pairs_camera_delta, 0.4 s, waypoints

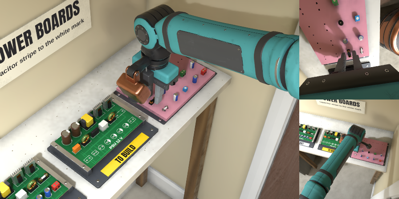R 10 -9 1174, -3 68 73, 78 47 -41, 20. Camera 873, 3 -68 -73

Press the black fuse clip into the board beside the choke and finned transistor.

position x=+0 y=+6 z=+6
